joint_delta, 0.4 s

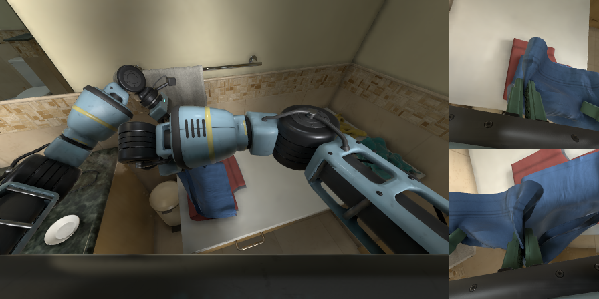R joints 103 -14 -92 83 -123 100 -9, 451 134 1044, 55 -14 -83, -82 -28 -50, 6. L joints 80 29 -44 77 83 -91 -38, 585 156 1075, 11 -54 -84, -97 -24 3, 6. Torso joints 491. Base. Head 0 46. Camera 129 0 1416, 70 0 -72, 0 -100 0

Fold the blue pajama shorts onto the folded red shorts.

R561498483522530495530498 L504491553537469465516502 T476 B500500500 E500500
